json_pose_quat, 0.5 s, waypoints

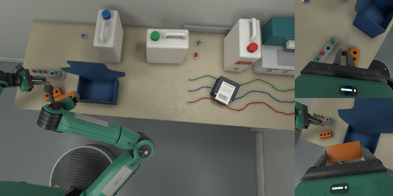R 557 -115 1082, 43 24 -87, 50 -86 1, 99. L 670 114 927, 29 -51 -81, -87 -50 0, 15. Base. Camera 454 -518 1883, 20 4 -98, 13 -99 -2
{"right": {"position": [0.557, -0.115, 1.082], "rotation": [0.062, -0.933, -0.253, -0.246], "gripper": 0.099}, "left": {"position": [0.670, 0.114, 0.927], "rotation": [0.154, 0.825, -0.475, 0.264], "gripper": 0.015}, "base": [0.000, 0.000, 0.000]}

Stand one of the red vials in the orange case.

{"right": {"gripper": 0.085}, "left": {"position": [0.611, 0.098, 0.915], "rotation": [0.156, 0.825, -0.476, 0.262], "gripper": 0.005}}
